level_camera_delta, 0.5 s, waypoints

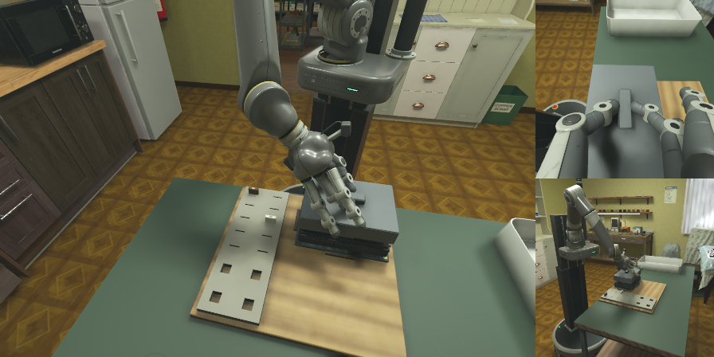R 177 436 425, 68 71 -20, -28 -1 -96, 17, tips 0 -21 175, 30 98 175, 0 20 177, -30 98 176. Base. Camera 580, -1 68 74, 100 1 0

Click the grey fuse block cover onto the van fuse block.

R501508499500500500485t500522491i500500500m500467484r500500500
